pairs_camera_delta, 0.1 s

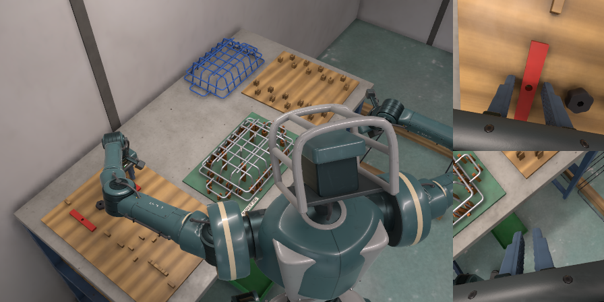R 432 -68 1485, -19 21 96, 90 -34 26, 14. L -353 105 1582, 3 64 77, -62 61 -49, 38. Base. Camera 1290, -3 -64 -77

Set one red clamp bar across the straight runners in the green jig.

L: position x=+0 y=+0 z=+0 grip=-38 | base forward=+0 left=+0 turn_left=+0.0
